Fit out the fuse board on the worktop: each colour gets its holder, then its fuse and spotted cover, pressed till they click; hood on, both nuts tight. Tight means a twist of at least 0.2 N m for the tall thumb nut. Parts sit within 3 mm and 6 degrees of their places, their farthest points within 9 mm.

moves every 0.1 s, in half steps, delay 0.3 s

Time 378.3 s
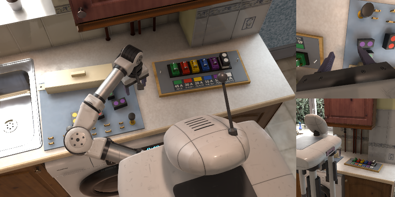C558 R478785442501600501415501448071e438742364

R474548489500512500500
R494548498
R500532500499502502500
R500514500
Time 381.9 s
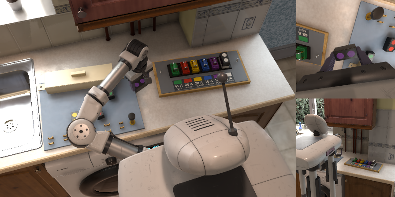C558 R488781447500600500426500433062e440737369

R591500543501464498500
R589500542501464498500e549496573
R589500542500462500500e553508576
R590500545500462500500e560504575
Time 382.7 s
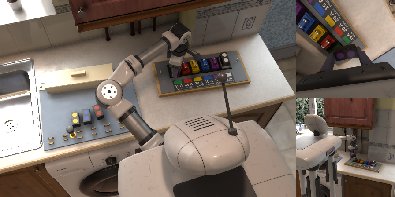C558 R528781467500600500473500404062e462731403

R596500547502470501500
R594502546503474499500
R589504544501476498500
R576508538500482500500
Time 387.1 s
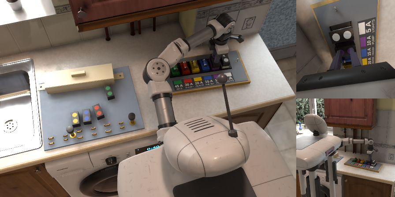C558 R571790488500600502518502402026e503735429

R500526500
R498508499
R484486492
R463464484
R437466468
R413486458500500500540
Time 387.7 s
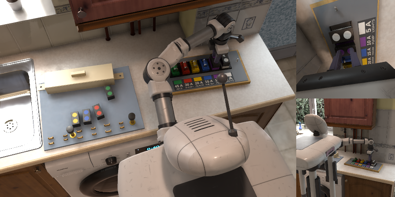C558 R571790488499600500518500402026e502734429

R402500453498500499540e401500456
R400500452498500499540e401516455
R400500452500500500540
R401500455500500500533
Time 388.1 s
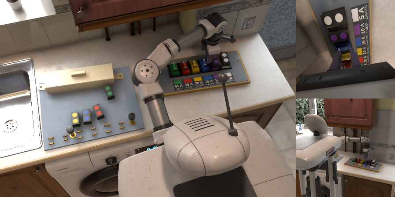C558 R556785481499600501518501402026e485731421

R401498455
R402500453
R402500453
R401500455
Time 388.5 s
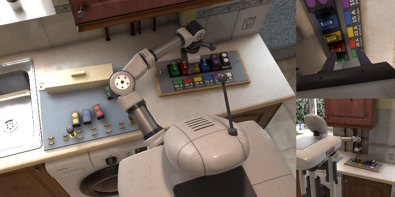C558 R537785472500600501518501402066e470732412

R401500455
R402500453
R402500453
R401500455500500500500
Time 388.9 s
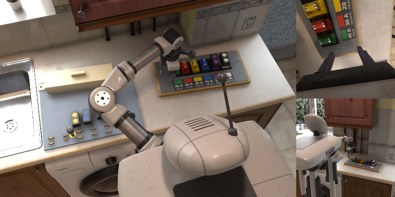C558 R513785460500600500518500402070e451733391

R401502455
R401502455e472502413
R401500455e478498413
R401500455e483506418
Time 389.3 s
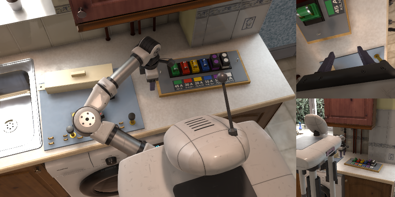C558 R491785450500600500518500402070e441736372

R401500455e485514423
R401500455e490514429
R401500455
R401500455
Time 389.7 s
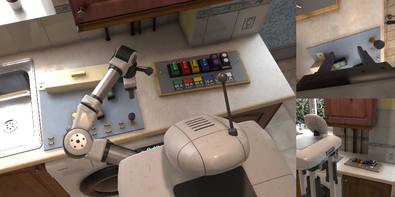C558 R469785439500600500518500402070e437738354

R401500455
R403500455
R405502456
R411506458
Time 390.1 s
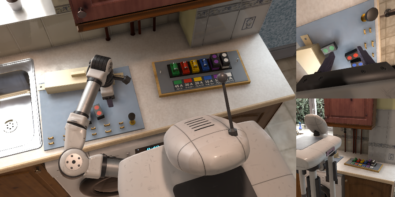C558 R448785429500600500518500402070e436741339

R442528472
R473548487
R492548497501502503500
R497534501
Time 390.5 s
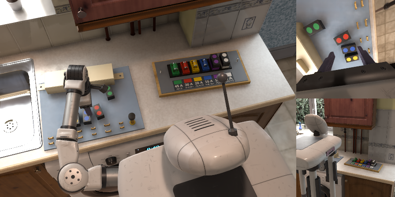C558 R428786419501600500518500402070e436744331

R502518501500500500500
hold
hold
hold
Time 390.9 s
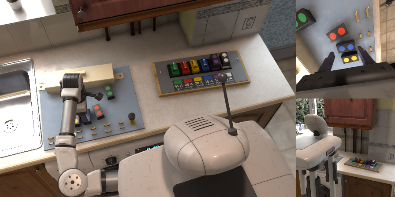C558 R426795418500600500517500401070e436748330

R501510496
R502522494
R501530496
R502532501
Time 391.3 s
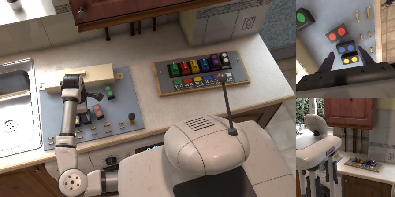C558 R427796418500600500517500401070e436749330

R502526501
R500516500
hold
R500502500
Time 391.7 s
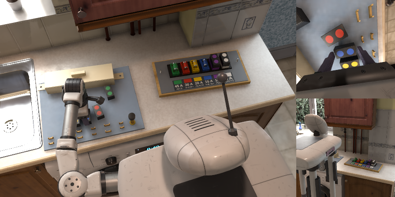C558 R427802418500600500517500401070e436752329

R500500500500500500486
hold
hold
hold
hold
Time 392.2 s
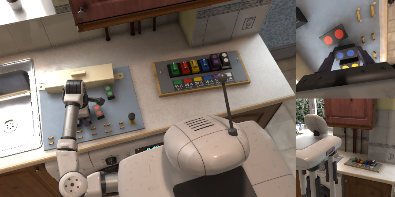C558 R427803418500600500517500401070e436752329

hold
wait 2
R500484500
R502464501
R505440504
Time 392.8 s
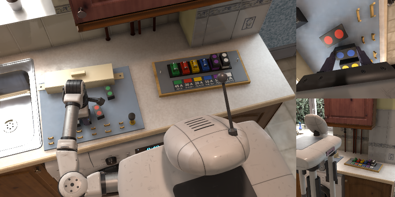C558 R427803418500600500517500401062e436752329

R513424506
R538424519
R563436532
R583460542
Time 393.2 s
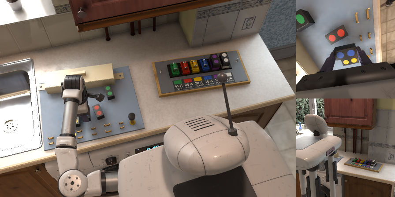C558 R428791419500600500517500401062e436746330

R592482545
R596496547
R597500549
R597500549
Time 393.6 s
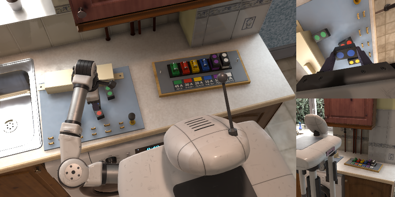C558 R445781427500600500517500401062e437739339

R596500549
R596500549
R596500549
R596500547
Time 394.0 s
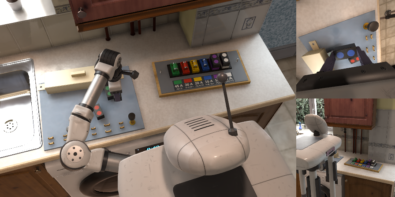C558 R466781438499600500517500401062e438736354

R596500549
R597500549
R596500549498500499500
R596500549
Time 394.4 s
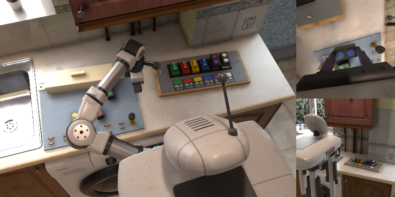C558 R484781448499600500517500401062e441733367

R596500549
R596500549
R596500549
R597500549
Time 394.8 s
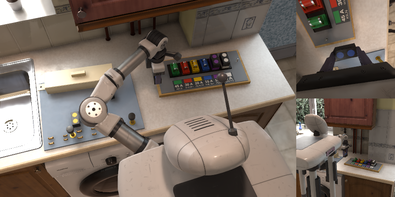C558 R508781460499600499517499401062e452730390

R597500549
R596500549
R594500548
R594500548
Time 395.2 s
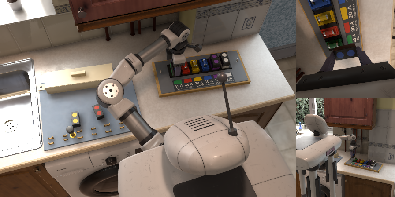C558 R527781470500600499517499401062e463729403

R588504546
R576508538
R559512530
R539516521
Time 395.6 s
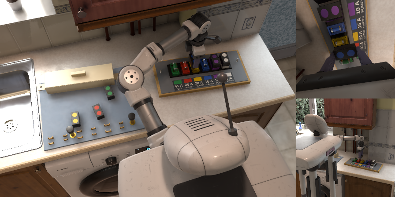C558 R547781480500600499517499401062e480730418

R522518511
R509512505
hold
hold
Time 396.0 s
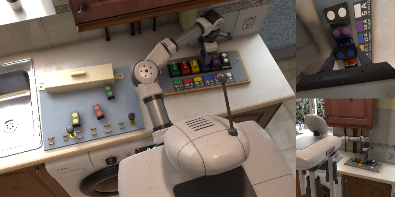C558 R559785486500600500517500401062e493733425

hold
R499510497500498500500
R501520498
R501528498
R501532498
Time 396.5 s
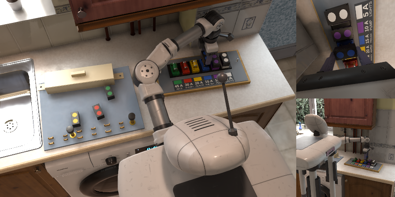C558 R559785487500600500517500402062e493733426

R500528500
R500518500
R500508500
hold
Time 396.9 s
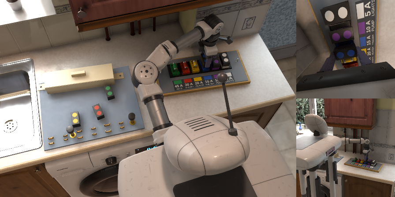C558 R559791486500600500518500402062e493736426

hold
R500502500500500500510
R500502500500500500504
R500492500
R500474500
R500468500
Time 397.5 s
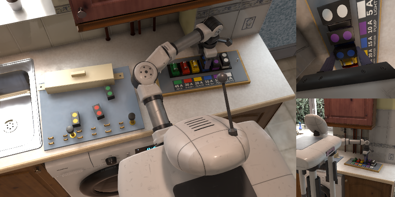C558 R559793486500600500518500402062e492737426

R500482500
hold
hold
R500500500500500500460
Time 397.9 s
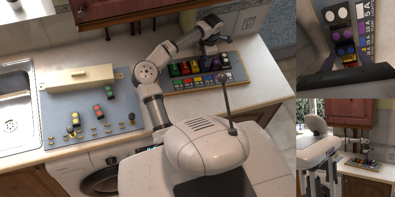C558 R559788486500600500518500402066e493735426

hold
hold
hold
R500502500
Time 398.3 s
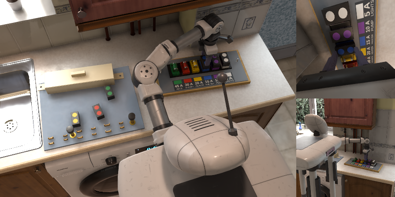C558 R559789486500600500518500402037e493735426

R500508500
R500516500
R500522500
R500530500
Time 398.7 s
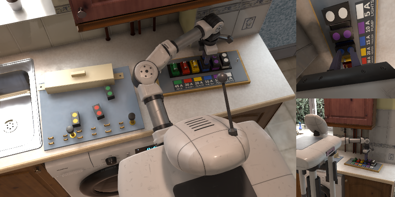C558 R559789486500600500518500402026e493735426

R500538500
R500544500
R500544500
hold
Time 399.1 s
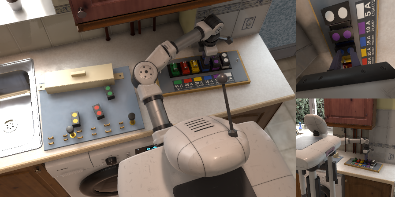C558 R559790486500600501518501402026e492735426

hold
R500528500
R498510499
R484486492
R464464482
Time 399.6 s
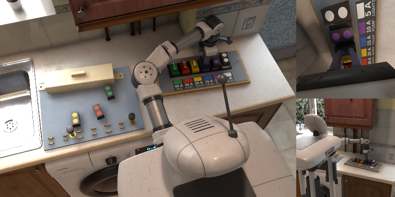C558 R559790486500600501518501402026e493735426

R437464468
R413484458500500500540
R401500455
R402500453498498499500
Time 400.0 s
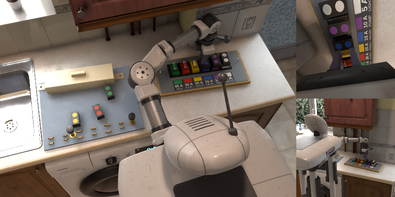C558 R554785484500600500518501402026e489733424

R403498451
R402500453e425492427
R402502453
R402500453500498500500
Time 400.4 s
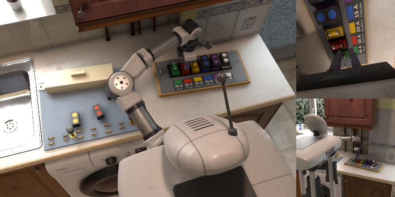C558 R533785473500600500519500402026e471731412

R402500453
R402500453
R402500453
R402500453499498502500
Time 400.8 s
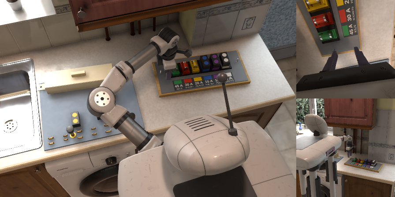C558 R509785461500600501520501402066e452730391

R402500453
R402500453
R401500455
R402502453500498500500
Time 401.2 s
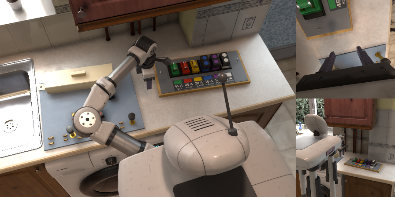C558 R488785451500600500521500402066e443732372

R402500453
R402500453
R401500455
R401500455500498500500
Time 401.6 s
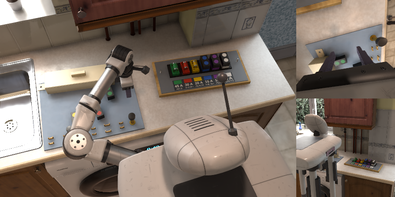C558 R469785441500600501521500402066e439735359

R402500453
R402502453499498502500
R401502455
R401500455
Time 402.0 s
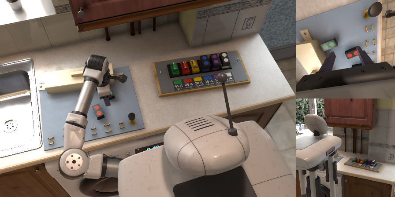C558 R445785429501600501522500402066e436739340

R404500453
R413506456
R442528472
R472548489
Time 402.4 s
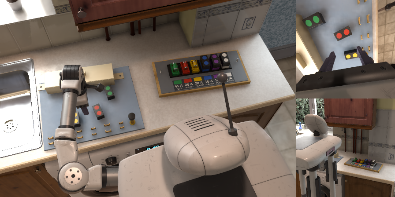C558 R426785420500600500523500403066e437741333

R491548497
R498534499
R500516500
hold
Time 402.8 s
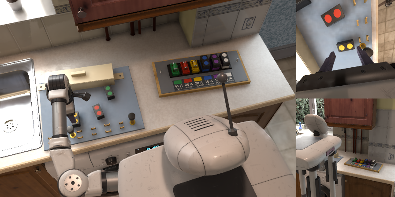C558 R415793415500600500523500403066e436747328

hold
R502512501
R504524499
R503532499
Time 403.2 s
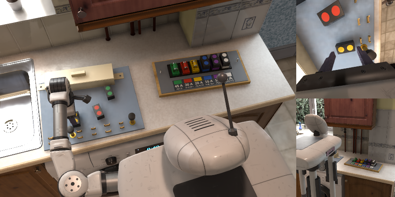C558 R415795415500600500523500403066e436748328

R500532500
R500524500
R502516501
hold
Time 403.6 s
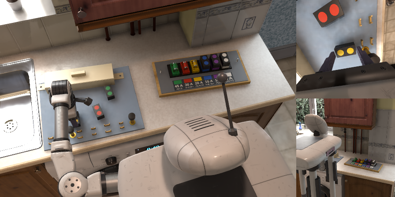C558 R415800415500600500523500403066e436750328

hold
R498500499500500500491
hold
R500500500
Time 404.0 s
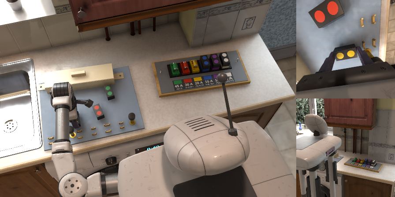C558 R415803415500600500523500403066e436751327

hold
hold
hold
hold
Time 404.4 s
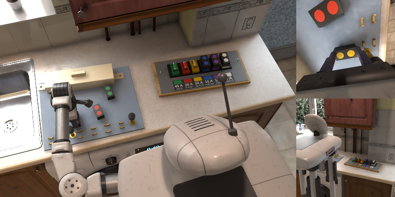C558 R415803415500600500523500403062e436752327

R500500500500500500494
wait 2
R500484500
R500464500
R506438502
R515422507
R540422520
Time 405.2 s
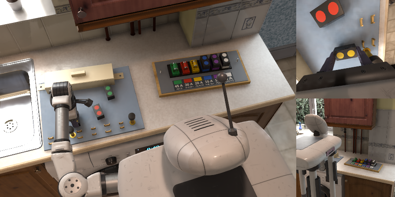C558 R415801415500600500523500403062e436751327

R565436534
R583462542
R592484547
R597496549
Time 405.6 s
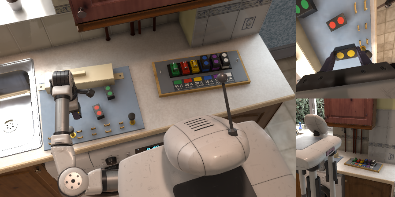C558 R421785418500600500523500403062e437743330

R597498549
R597500549501502498500
R597500549
R597500549500502500500
